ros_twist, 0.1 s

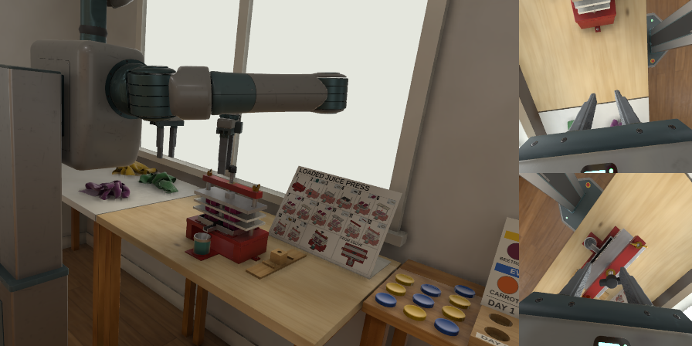R 435 -130 278, -1 0 -100, 85 52 -1, 68. L 465 221 251, 0 0 -100, -100 1 0, 44. Base. Camera -417 -928 542, 78 59 -22, 62 -77 11

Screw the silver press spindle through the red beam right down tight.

right_twist: {linear: {x: 0.044, y: -0.035, z: 0.000}, angular: {x: -0.03, y: 0.00, z: 0.42}}
right_gripper: {position: 0.068}
left_twist: {linear: {x: -0.001, y: -0.004, z: 0.001}, angular: {x: 0.00, y: 0.00, z: 0.00}}
left_gripper: {position: 0.044}
cmd_vel: {linear: {x: 0.000, y: 0.000}, angular: {z: 0.00}}
